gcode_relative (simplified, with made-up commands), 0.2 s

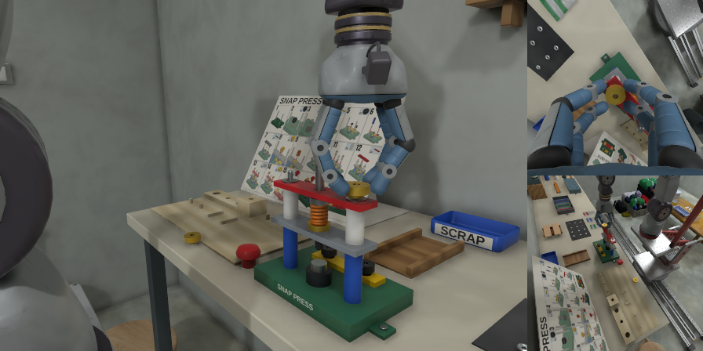R 665 -35 999, 0 0 -100, -79 62 0, 22, tips 19 -19 146, 18 19 146, -18 19 146, -18 -19 146. Camera 325 -316 1104, 57 79 -22, 81 -59 -2

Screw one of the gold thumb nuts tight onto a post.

G91 G1 X0.0 Y0.0 Z-4.9 A0.0 B0.0 C14.3 S22.3
